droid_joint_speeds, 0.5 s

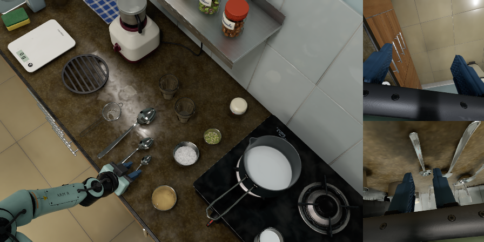R joints 99 -56 89 143 -22 -11 72, 322 -248 45, 55 -44 -71, 62 78 0, 31. L joints -51 -7 -17 81 -25 107 46, 245 190 359, 0 0 -100, -35 94 0, 94. Torso joints 269. Camera -56 -373 1250, 43 -2 -90, 6 -100 5

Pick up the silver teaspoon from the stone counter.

[0.01, -0.03, 0.02, 0.00, 0.02, -0.01, 0.00, 0.67, 0.00, -0.01, 0.00, 0.01, 0.00, 0.00, 0.00, 0.00, 0.000]
